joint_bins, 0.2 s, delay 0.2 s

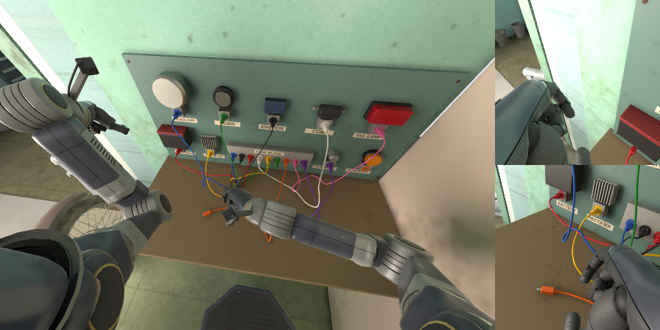R joints 27 44 -96 112 17 -58 76, 360 125 115, -11 50 -86, 93 36 9, 24, tips 16 19 106, 16 74 108, 6 43 74, -10 40 66, -22 39 60. L joints 25 51 14 113 -4 -115 31, 471 433 336, 47 -21 -86, -46 -89 -4, 25, tips 17 -19 106, 17 -75 108, 7 -43 75, -10 -40 66, -21 -39 59. Torso joints 636. Base. Camera 110 12 654, 64 9 -76, 15 -99 0

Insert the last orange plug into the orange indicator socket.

109 128 134 99 134 147 125 66 128 128 128 128 128 128 128 128 128 128 128 128 128 128 128 128 129 128 128 128 127 128 68 128 128 128 128 128 128 128 128 128 128 128 128 128 128 128 127 128 128 128
